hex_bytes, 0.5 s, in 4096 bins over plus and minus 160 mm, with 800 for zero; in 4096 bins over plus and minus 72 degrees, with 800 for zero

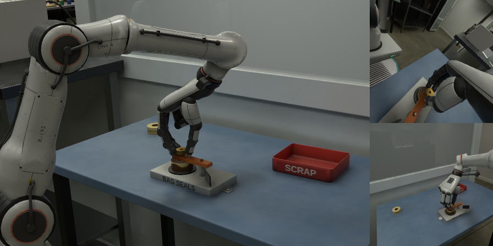R -34 483 1308, 1 100 1, -88 1 48, 21, tips 21 45 177, 34 86 178, 8 87 178, -14 61 79, -31 59 72. Base. Camera 569, -2 30 95, 100 5 0

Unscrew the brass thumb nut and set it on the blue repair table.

8038048097FE7FEBECBD280379F8067FF8818057FF8578038017DE8717F57F8842800800800
